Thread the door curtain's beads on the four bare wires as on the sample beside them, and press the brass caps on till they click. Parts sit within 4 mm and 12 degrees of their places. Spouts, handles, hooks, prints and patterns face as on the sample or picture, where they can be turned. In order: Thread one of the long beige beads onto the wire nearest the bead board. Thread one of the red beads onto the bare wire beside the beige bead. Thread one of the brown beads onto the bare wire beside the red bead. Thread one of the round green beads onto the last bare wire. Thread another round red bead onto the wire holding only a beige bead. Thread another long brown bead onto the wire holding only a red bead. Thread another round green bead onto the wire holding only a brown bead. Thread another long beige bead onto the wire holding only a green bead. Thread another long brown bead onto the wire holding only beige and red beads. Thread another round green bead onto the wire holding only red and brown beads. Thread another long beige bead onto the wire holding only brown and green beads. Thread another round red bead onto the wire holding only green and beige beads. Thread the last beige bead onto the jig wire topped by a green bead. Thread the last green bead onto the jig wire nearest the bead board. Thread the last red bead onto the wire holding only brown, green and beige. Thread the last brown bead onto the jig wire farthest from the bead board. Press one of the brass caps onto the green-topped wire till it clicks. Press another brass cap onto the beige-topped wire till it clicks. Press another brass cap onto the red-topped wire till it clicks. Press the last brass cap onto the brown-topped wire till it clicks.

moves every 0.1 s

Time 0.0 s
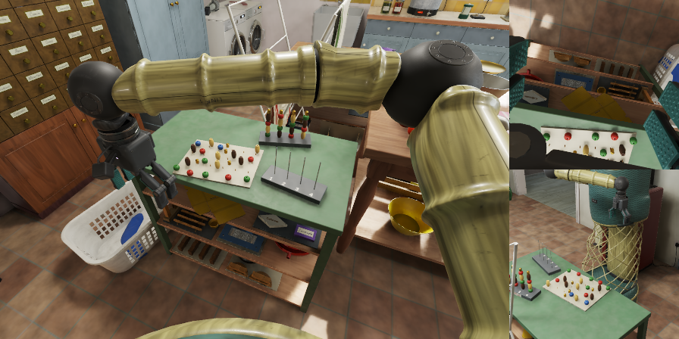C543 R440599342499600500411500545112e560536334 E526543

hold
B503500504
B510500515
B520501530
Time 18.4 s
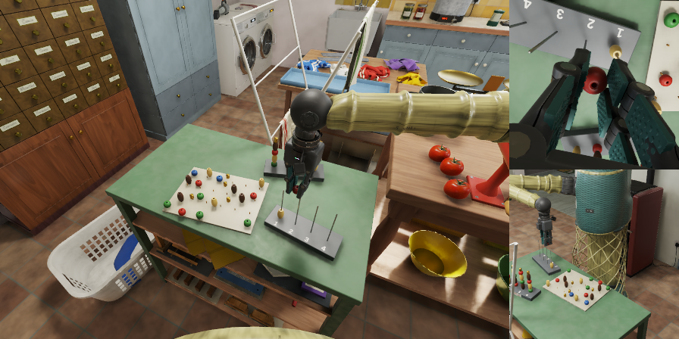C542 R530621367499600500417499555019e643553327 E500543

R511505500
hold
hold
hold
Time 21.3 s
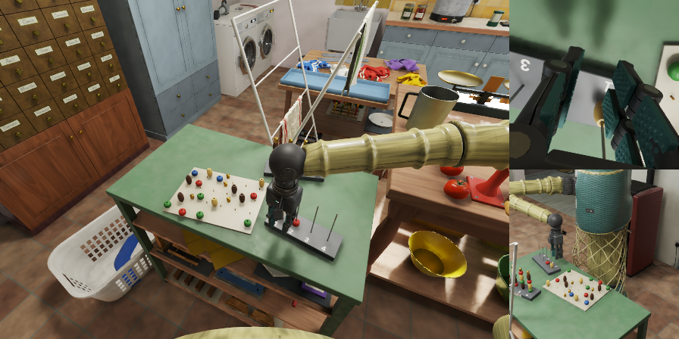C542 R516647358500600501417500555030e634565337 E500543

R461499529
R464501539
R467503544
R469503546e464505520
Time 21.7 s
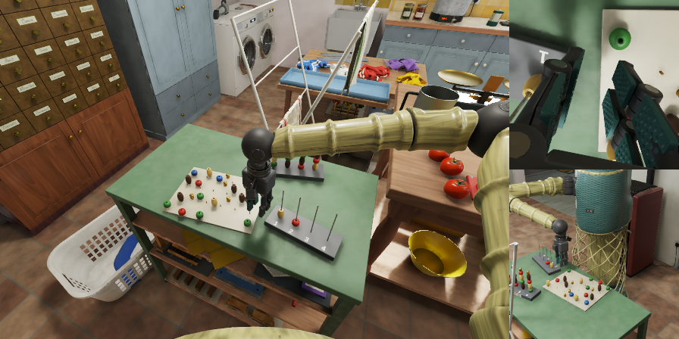C543 R501648374500600500417500555030e617565348 E500543

R470504545e466508518
R472505542
R477505532
R483504521
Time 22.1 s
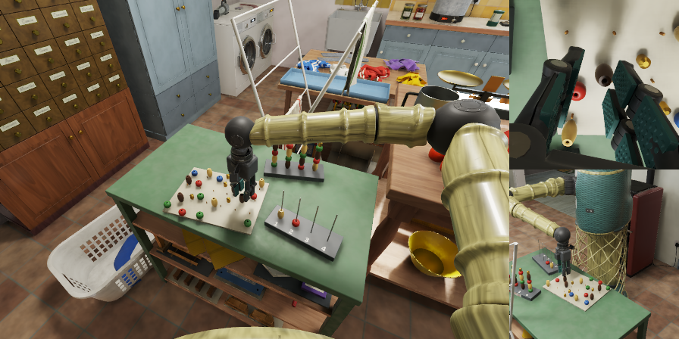C543 R490650390500600499417501555030e603568355 E500543

R492502511
R498501503
hold
hold
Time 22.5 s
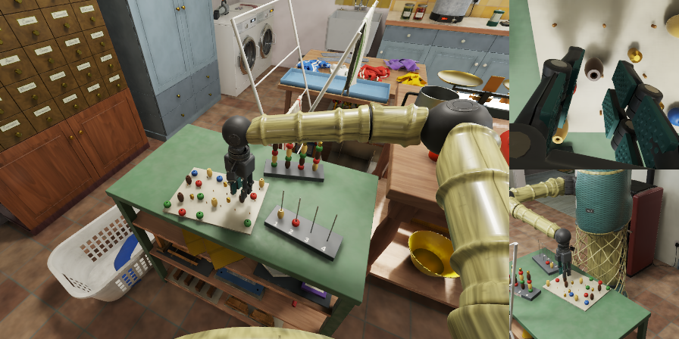C543 R488651392500600500417500555030e601568356 E500543

hold
hold
R500508500
R500516501
R500514501
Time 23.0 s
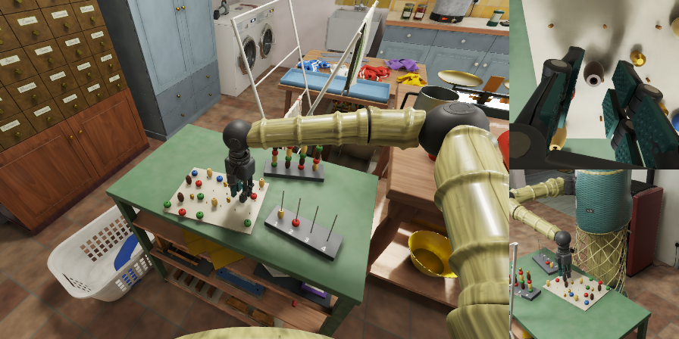C543 R489655392500600500417500555030e600570357 E500543

R500507500
hold
hold
R500500500499500500480
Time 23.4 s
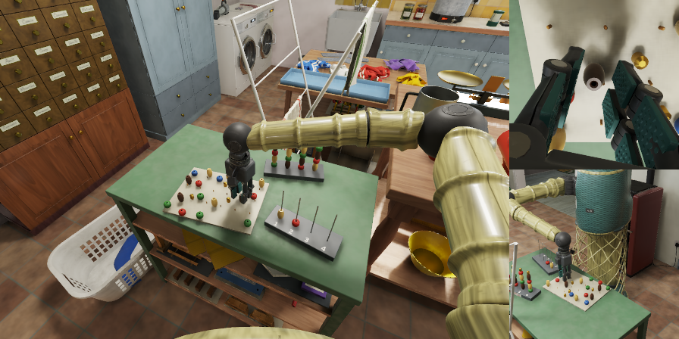C543 R489656392500600500417500555030e600571357 E500543

hold
hold
hold
hold
hold
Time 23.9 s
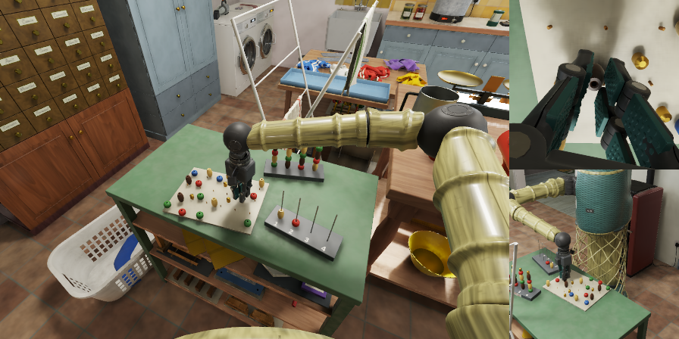C543 R489656392500600500417500555014e600571357 E500543

R501491500
R504481499
R515473497e518487492
R527470494e529488487
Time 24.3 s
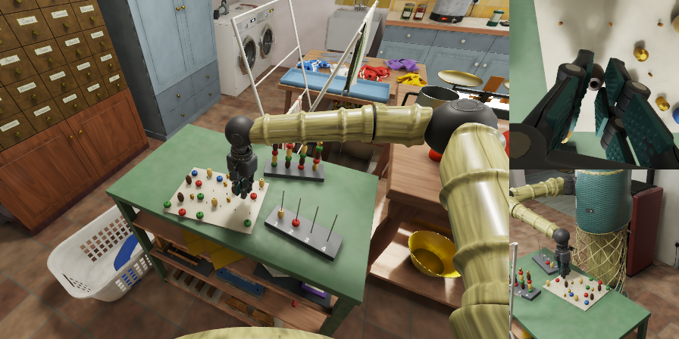C543 R492649391500600500417500555014e604567355 E500543

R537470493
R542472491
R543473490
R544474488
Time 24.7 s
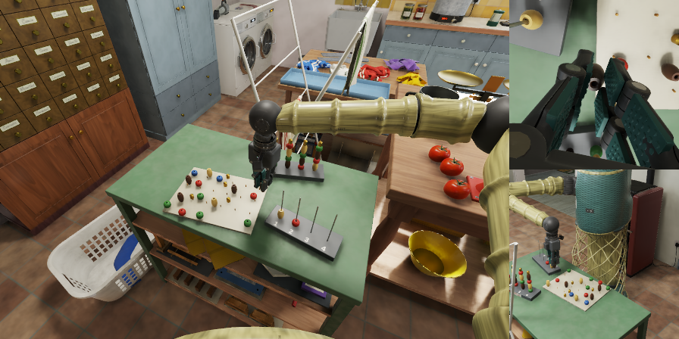C543 R509637388499600500417499555014e621561346 E500543

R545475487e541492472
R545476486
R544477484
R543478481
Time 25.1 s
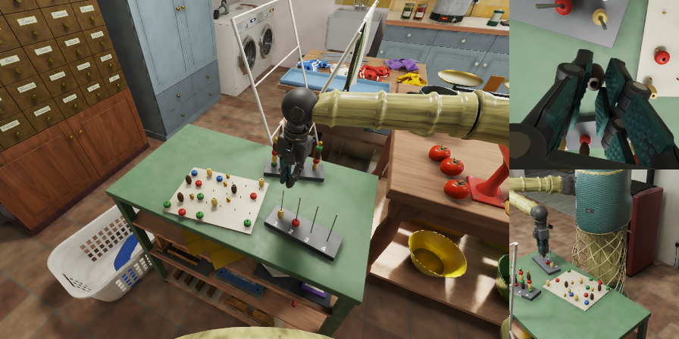C543 R528626381499600500417499555015e638557333 E500543

R541479477
R539481472
R529486467e529500468
R517492464e522503475
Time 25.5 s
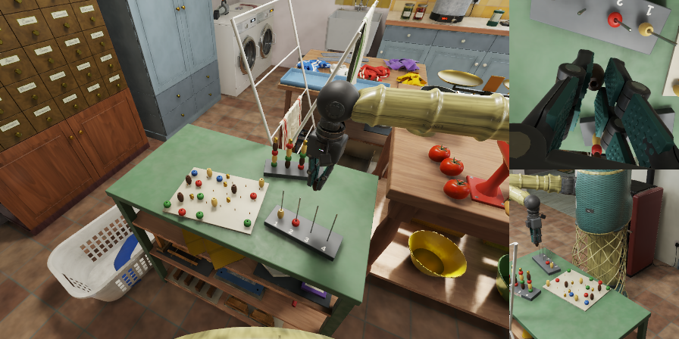C542 R544618370499600500417499555014e653555317 E500543

R504498469
R495501478
R494502488
hold
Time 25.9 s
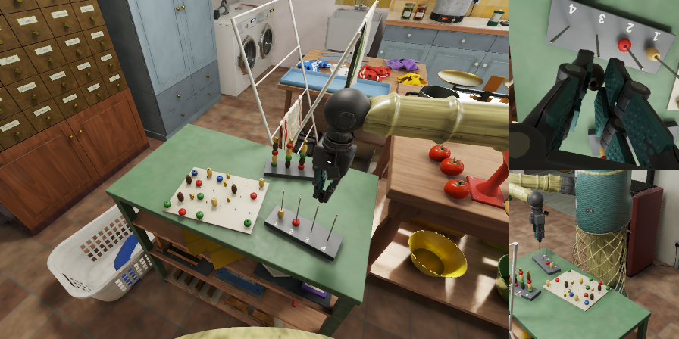C543 R545618360500600500417500555014e656555314 E500543

hold
hold
R496502496
R493503493
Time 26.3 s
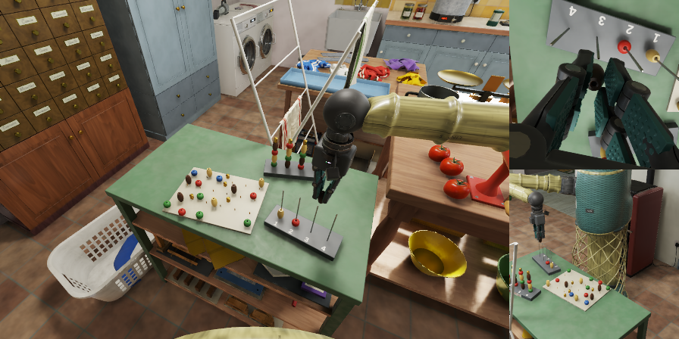C543 R544618359500600500417500555014e655555314 E500543

R495504495
R498505498
R499508499
R499512500
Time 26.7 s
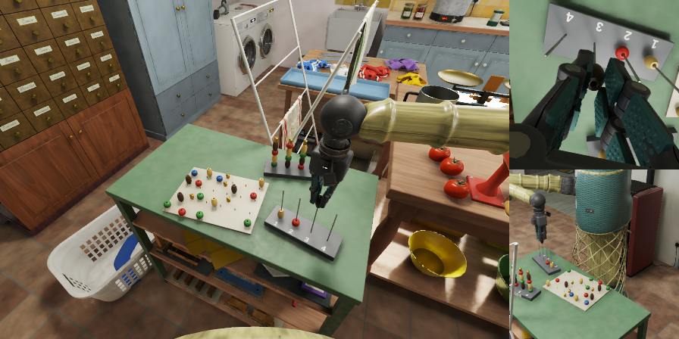C543 R543621357500600500417500555014e655555315 E500543

R499521500
R500531500
R500541500e501522504
R500547500
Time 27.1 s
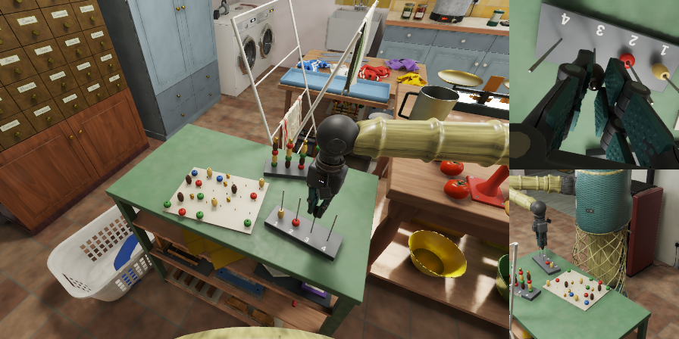C543 R543634358500600499417500555014e655561317 E500543

R499546499
R499538499
R499524500501499500500
R500511500501499500519
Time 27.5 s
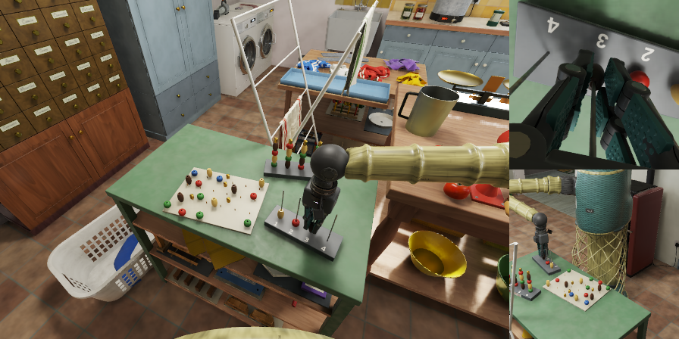C543 R543651357500600500416500555014e654568319 E500543

hold
R500500500
hold
hold
hold
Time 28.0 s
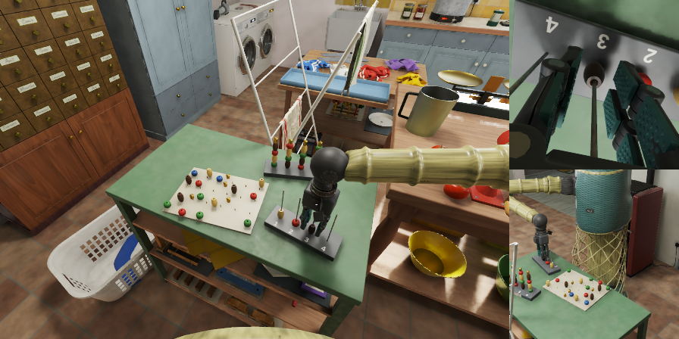C543 R543651357500600500416500554033e654569319 E500543

R499491500
R499480500
R500467499e503489495
R500458499
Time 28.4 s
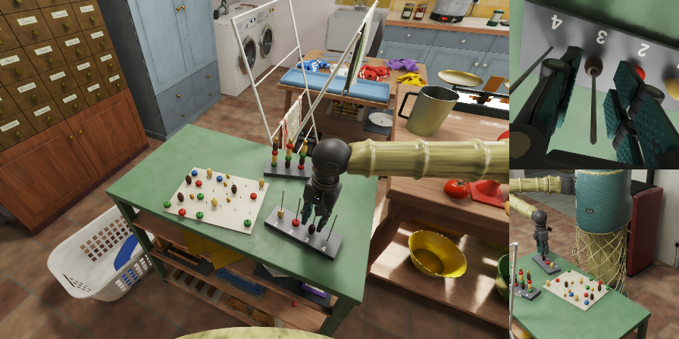C543 R543643357500600500416500554033e655565317 E500543

R500453500
R498454500
R492462501
R485473502e490489510
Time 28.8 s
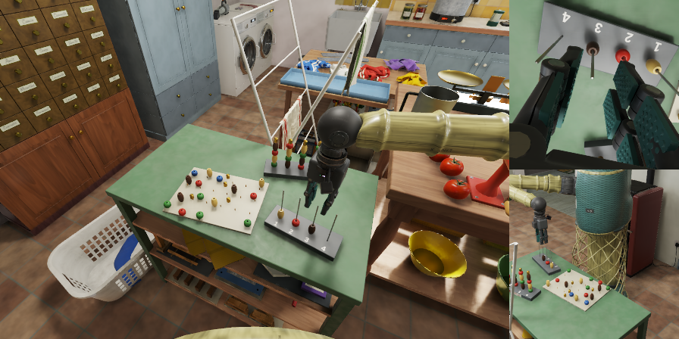C542 R542624358500600500416500554033e654556316 E500543

R471487506
R459499508
R452508509
R451515508e461503537
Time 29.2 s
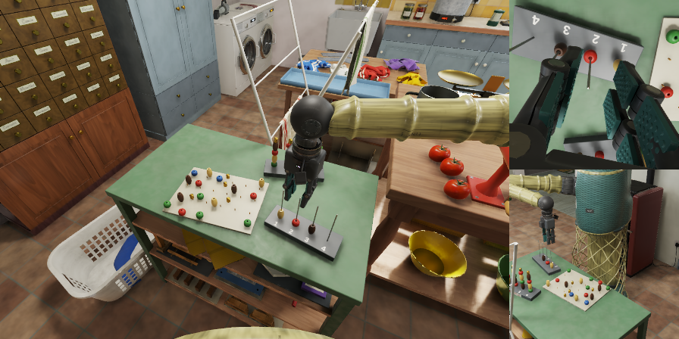C543 R526622361500600500416500554033e641553329 E500543

R454521508e460509535
R458526508
R460530507
R463533506
